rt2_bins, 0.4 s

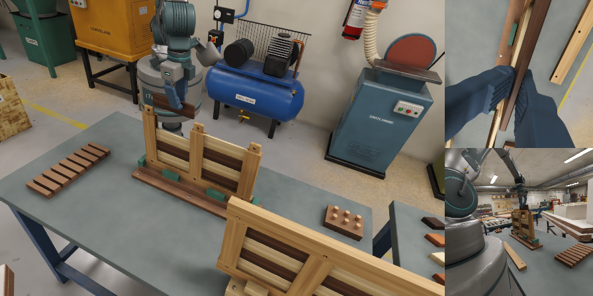R 521 357 1124, 0 0 -100, -100 4 0, 7. Base. Camera 1137 716 1535, -74 -24 -63, -39 92 10

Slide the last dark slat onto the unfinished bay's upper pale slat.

0 129 128 102 128 128 128 255 128 128 128
